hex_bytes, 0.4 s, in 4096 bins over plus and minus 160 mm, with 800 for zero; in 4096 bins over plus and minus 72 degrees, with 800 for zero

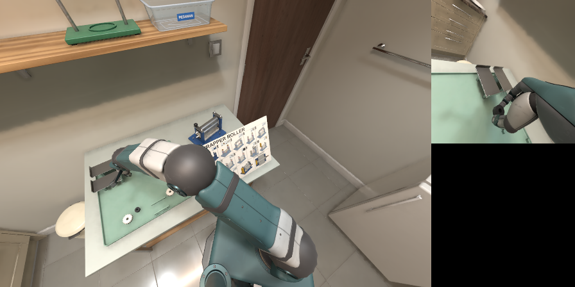R -430 645 302, 0 100 0, -89 0 45, 9, tips 15 31 124, 15 64 125, 7 45 62. Base. Camera 803, 0 80 60, 100 0 0

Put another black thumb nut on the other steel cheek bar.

36B6BC7B680380B8D4FFF800800800800800800800800800800800800
